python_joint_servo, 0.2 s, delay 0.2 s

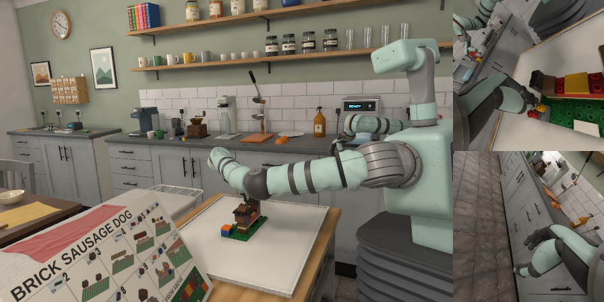R joints 48 77 -30 124 87 -111 113, 488 -323 996, 3 1 -100, 90 -43 2, 40, tips 13 13 104, 20 66 105, 5 66 105. L joints 71 44 -47 58 146 -117 -51, 558 201 924, 0 0 -100, 44 90 0, 0, tips 13 -38 104, 20 -42 105, 5 -42 105. Torso joints 234. Base. Camera -249 1011 1385, 73 -65 -22, -67 -74 -6
right.servo_j([0.834, 1.346, -0.525, 2.171, 1.524, -1.943, 1.973])
right.gripper.move(0.040)
right.move_thumb(0.013, 0.013, 0.104)
right.move_index(0.020, 0.066, 0.105)
right.move_middle(0.005, 0.066, 0.105)
left.servo_j([1.246, 0.767, -0.819, 1.010, 2.546, -2.047, -0.883])
left.gripper.move(0.000)
left.move_thumb(0.013, -0.038, 0.104)
left.move_index(0.020, -0.042, 0.105)
left.move_middle(0.005, -0.042, 0.105)
torso.move(0.234)
base.move(0.000, 0.000, 0.000)

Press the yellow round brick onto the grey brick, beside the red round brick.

right.servo_j([0.835, 1.344, -0.526, 2.169, 1.524, -1.944, 1.973])
right.gripper.move(0.041)
right.move_thumb(0.012, 0.013, 0.104)
left.servo_j([1.236, 0.750, -0.819, 0.985, 2.536, -2.044, -0.902])
left.move_thumb(0.014, -0.045, 0.102)
left.move_index(0.019, -0.038, 0.104)
left.move_middle(0.005, -0.038, 0.103)
